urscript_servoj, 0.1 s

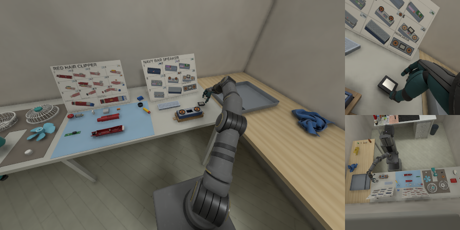R joints 43 52 16 44 18 57 -28, 607 -275 53, 4 26 -97, 99 -16 0, 32, tips 13 8 105, 13 70 105, 5 36 63. Torso joints 353. Base. Head -16 44. Camera 19 135 549, 69 -20 -70, -27 -96 0
servoj([0.7502, 0.9126, 0.2768, 0.7760, 0.3124, 0.9940, -0.4926])
rq_move(153)
set_thumb([0.013, 0.008, 0.105])
set_index([0.013, 0.070, 0.105])
set_middle([0.005, 0.036, 0.063])
set_torso([0.353])
set_base([0.000, 0.000, 0.0000])
set_head([-0.2781, 0.7694])

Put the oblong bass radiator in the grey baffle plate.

servoj([0.7499, 0.8851, 0.2837, 0.8666, 0.3179, 0.9201, -0.5106])
rq_move(151)
set_index([0.013, 0.071, 0.105])
